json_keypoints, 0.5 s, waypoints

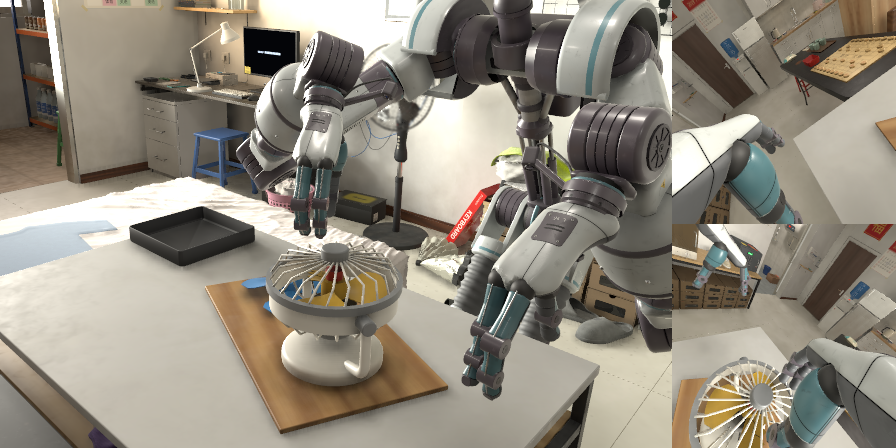R 662 23 255, 0 0 -100, 87 50 0, 66, tips 22 15 153, 34 101 155, 9 101 155. L 724 412 219, 0 0 -100, -100 0 0, 119, tips 21 14 152, 34 -130 154, 9 -130 154. Camera 1283 684 586, -66 -66 -36, -72 70 3
{"right": {"points": [662.0, 23.5, 374.9, 625.1, 1.6, 254.9, 699.1, 44.5, 254.8], "thumb": [21.5, 15.0, 153.2], "index": [33.6, 101.1, 154.8], "middle": [8.6, 100.8, 154.6]}, "left": {"points": [724.2, 412.2, 339.5, 654.5, 412.3, 219.6, 793.5, 412.3, 219.4], "thumb": [21.3, 13.7, 151.9], "index": [33.9, -130.3, 153.5], "middle": [8.9, -130.1, 154.5]}}

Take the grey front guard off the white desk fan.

{"right": {"points": [661.7, 54.0, 375.2, 628.2, 31.5, 255.0, 696.0, 77.9, 255.4], "thumb": [21.5, 16.0, 153.2], "index": [33.6, 99.1, 154.8], "middle": [8.6, 99.8, 154.6]}, "left": {"points": [724.1, 412.6, 339.5, 654.5, 412.5, 219.5, 793.5, 412.5, 219.4], "thumb": [21.4, 13.5, 151.9], "index": [34.0, -130.3, 153.7], "middle": [8.4, -130.1, 154.5]}}
